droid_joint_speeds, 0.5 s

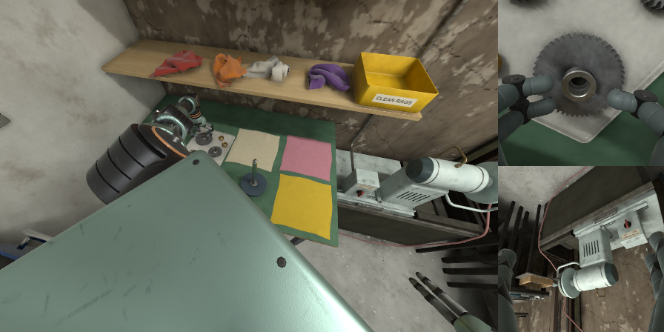R joints -27 76 141 32 -62 -32, 418 -326 1012, 57 1 -82, 0 100 1, 126, tips 0 -75 146, 12 74 147, -12 74 147. L joints 23 53 24 52 -70 -81, 338 736 817, 0 -1 -100, -87 49 0, 46, tips 0 32 130, 12 -31 131, -12 -31 131. Torso joints 791. Base. Head 49 57. Camera 98 53 1539, 36 40 -84, 75 -66 0

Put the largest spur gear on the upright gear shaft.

[0.00, 0.02, 0.00, 0.00, 0.01, 0.02, 0.00, 0.000, 0.000, 0.000, 0.000, 0.000, 0.000, 0.000, 0.000, 0.000, 0.32, -0.06, -0.43, -0.19, 0.14, -0.20, 0.64, 0.000, 0.000, 0.000, 0.000, 0.000, 0.000, 0.000, 0.000, 0.000, -0.001, 0.000, 0.000, 0.000, 0.00, 0.00]
